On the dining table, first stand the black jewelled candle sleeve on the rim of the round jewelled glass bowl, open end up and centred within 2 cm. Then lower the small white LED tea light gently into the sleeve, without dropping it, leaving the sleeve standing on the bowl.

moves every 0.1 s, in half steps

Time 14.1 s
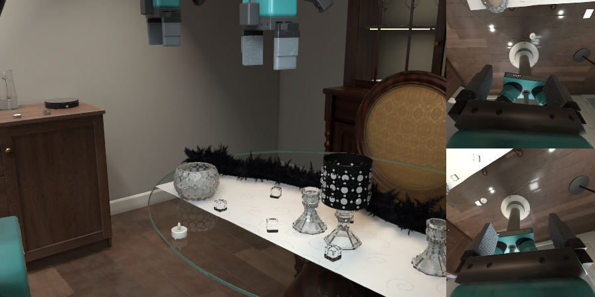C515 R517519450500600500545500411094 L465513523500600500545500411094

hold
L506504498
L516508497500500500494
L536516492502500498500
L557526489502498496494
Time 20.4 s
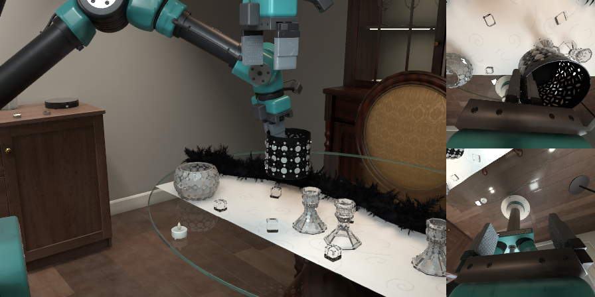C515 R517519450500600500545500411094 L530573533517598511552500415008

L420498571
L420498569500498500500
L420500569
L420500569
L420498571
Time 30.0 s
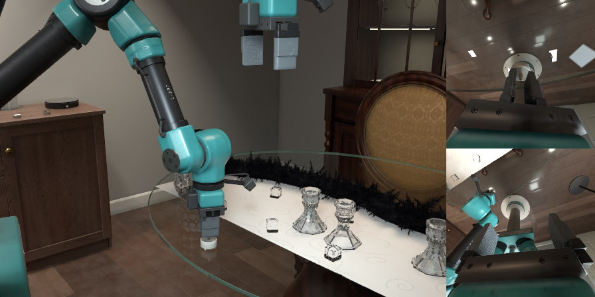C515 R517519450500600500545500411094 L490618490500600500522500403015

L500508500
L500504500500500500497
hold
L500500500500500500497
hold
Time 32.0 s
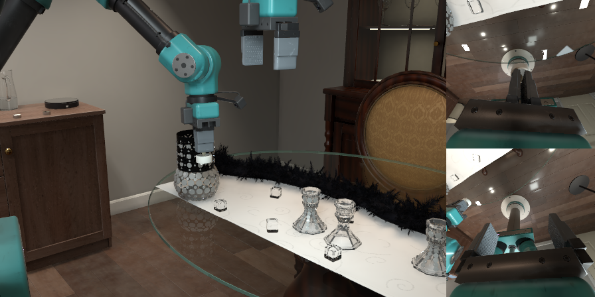C515 R517519450500600500545500411094 L487571509503600492534492406006

L492434577494490498500
L491446585496492498500
L489460593496492498500
L489474597494492498500
L488488601494492498500
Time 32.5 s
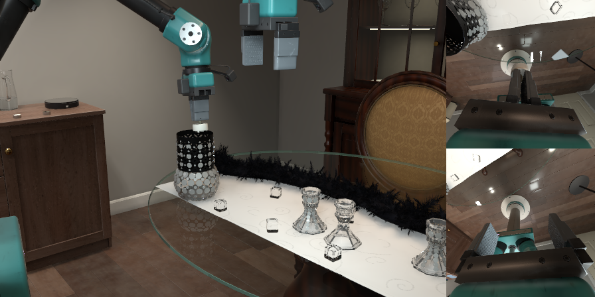C515 R517519450500600500545500411094 L484559534506599487541486410006

L488496603496492498500
L490500601496492498500
L490502601496492498500
L488508601496494498500
L489518595498494498500
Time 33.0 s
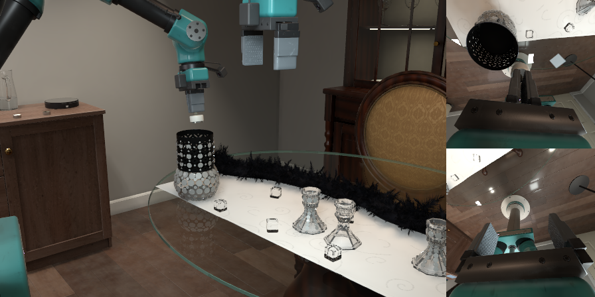C515 R517519450500600500545500411094 L481559559509598483546481413006

L494538564498494500500
L498554532
L501546510
L502526502
L502514498
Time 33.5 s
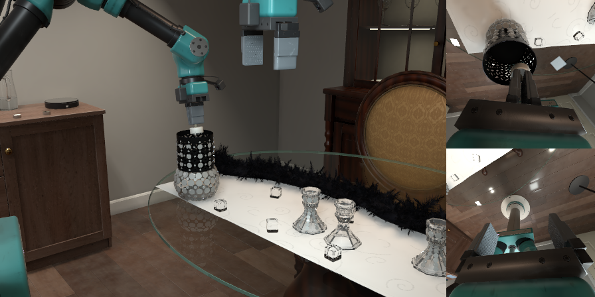C515 R517519450500600500545500411094 L480570568509598483548480415006

hold
L500502500
hold
hold
hold
L500506498
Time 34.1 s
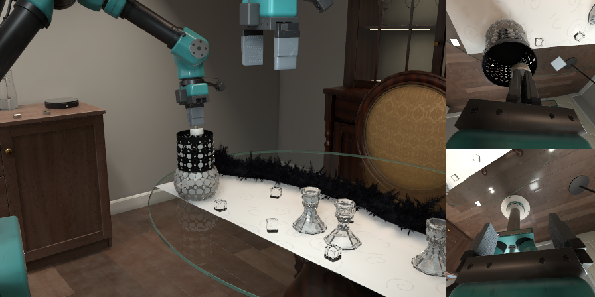C515 R517519450500600500545500411094 L480571568509598483548480415006

L502516498
L502532496
L502546496
L502558496
L502564496
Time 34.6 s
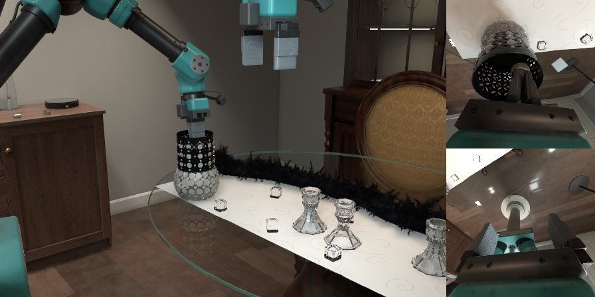C515 R517519450500600500545500411094 L481583567509598483548480415006

L502558498
L502548498
L500532498
L500520500
L500512500
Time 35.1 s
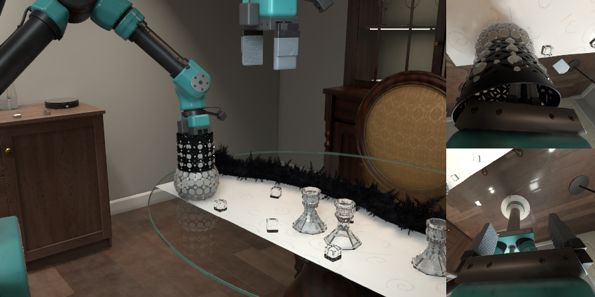C515 R517519450500600500545500411094 L481593567509598483548480415006

L500506500500500500512
L498502500
hold
hold
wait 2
L500490500
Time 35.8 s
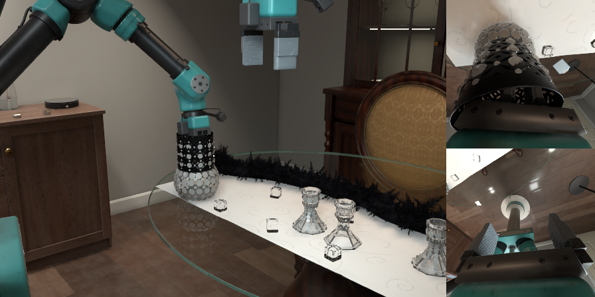C515 R517519450500600500545500411094 L480593567509598483548480415018

L500476500
L500452502
L500430504
L498412506
L492402506500500500516
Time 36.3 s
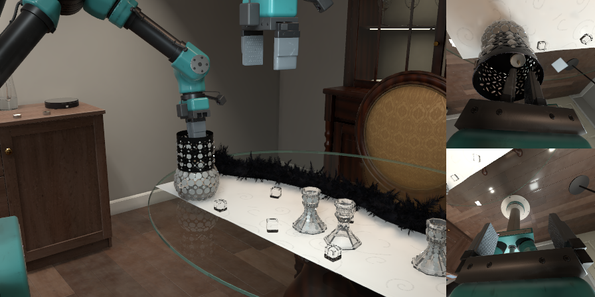C515 R517519450500600500545500411094 L480578568510598483548480415018

L480398501502500504500
L470400494507500510540
L457408484509502516535
L447414479511502519540
L447424477511500519539
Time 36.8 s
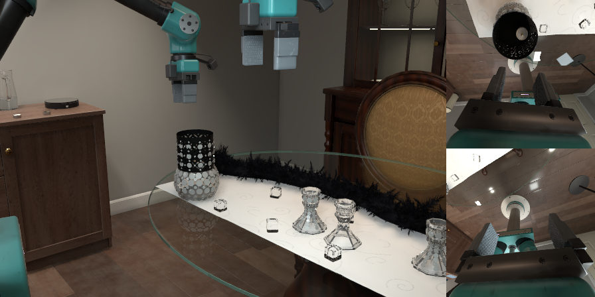C515 R517519450500600500545500411094 L471551565499599489549491413057

L455438480509500518537
L469460488507500512500
L481474491504500508500
L492488496
hold
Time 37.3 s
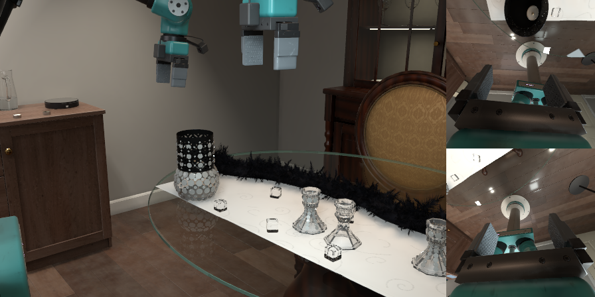C515 R517519450500600500545500411094 L463541561489599495550501413094

hold
hold
hold
hold
hold
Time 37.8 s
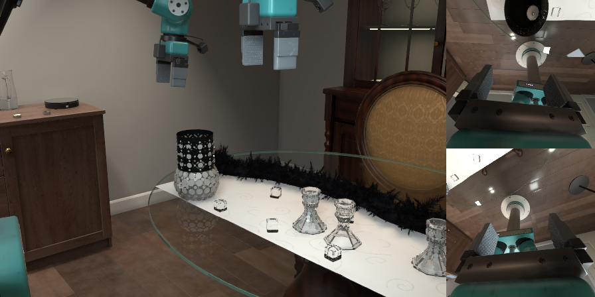C515 R517519450500600500545500411094 L463541561489599494550500413094

hold
hold
hold
hold
hold
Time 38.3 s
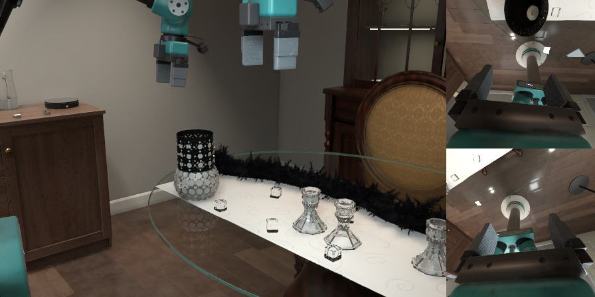C515 R517519450500600500545500411094 L463541561489599494550500413094

done
